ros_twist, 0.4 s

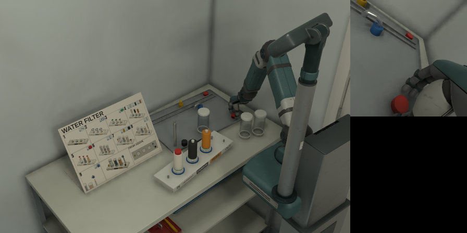R 591 -192 27, -1 0 -100, 93 -37 -1, 40, tips 16 20 125, 24 74 126, 6 74 125. Base. Camera -696 1084 1378, 65 -46 -61, -58 -81 -1

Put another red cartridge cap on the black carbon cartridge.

twist: {linear: {x: 0.000, y: 0.000, z: -0.012}, angular: {x: 0.00, y: 0.00, z: 0.00}}
gripper: {position: 0.033}
thumb: {thumb_x: -0.002, thumb_y: 0.015, thumb_z: 0.000}
index: {index_x: 0.000, index_y: -0.017, index_z: 0.000}
middle: {middle_x: 0.000, middle_y: -0.010, middle_z: 0.002}
cmd_vel: {linear: {x: 0.000, y: 0.000}, angular: {z: 0.000}}
